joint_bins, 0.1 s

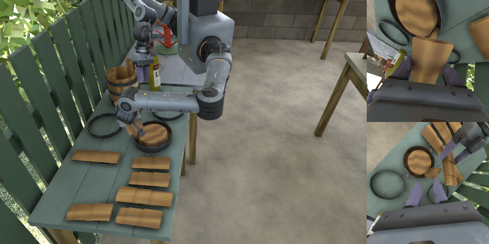R joints 124 8 -94 114 -63 15 -94, 360 110 326, 18 30 -94, 85 42 30, 30. L joints 88 61 -90 98 -68 37 51, 468 226 198, -15 -66 -74, 97 4 -23, 74. Torso joints 488. Base. Camera 596 1142 970, -30 -69 -66, -92 40 -1

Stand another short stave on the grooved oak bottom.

132 132 131 134 129 129 119 80 124 134 132 139 133 135 126 178 128 128 128 128
